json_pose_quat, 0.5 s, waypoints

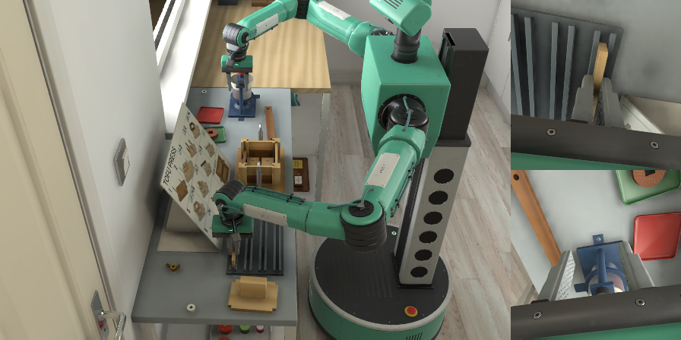R 583 -244 180, 0 0 -100, 100 0 0, 50. L 555 442 42, 0 -1 -100, 100 0 0, 7. Base. Camera 438 1539 1219, 4 -78 -63, -100 -4 -1
{"right": {"position": [0.583, -0.244, 0.180], "rotation": [0.001, 0.707, 0.707, -0.001], "gripper": 0.050}, "left": {"position": [0.555, 0.442, 0.042], "rotation": [0.003, 0.707, 0.708, -0.005], "gripper": 0.007}, "base": [0.000, 0.000, 0.000]}

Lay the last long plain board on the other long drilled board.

{"left": {"position": [0.555, 0.410, 0.088], "rotation": [0.004, 0.707, 0.708, -0.005], "gripper": 0.000}}
